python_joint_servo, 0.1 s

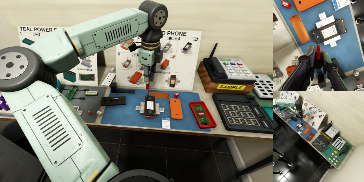R joints -55 110 76 106 66 97 -119, 679 -15 951, 0 -1 -100, -91 42 0, 13. Torso joints 588. Base. Head 4 45. Camera 237 5 1319, 70 5 -71, 6 -100 0
arm.servo_j([-0.966, 1.926, 1.330, 1.843, 1.159, 1.686, -2.082])
arm.gripper.move(0.013)
torso.move(0.588)
base.move(0.000, 0.000, 0.000)
head.move(0.065, 0.790)

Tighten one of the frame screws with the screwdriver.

arm.servo_j([-0.965, 1.924, 1.329, 1.842, 1.161, 1.689, -2.080])
arm.gripper.move(0.000)
torso.move(0.587)
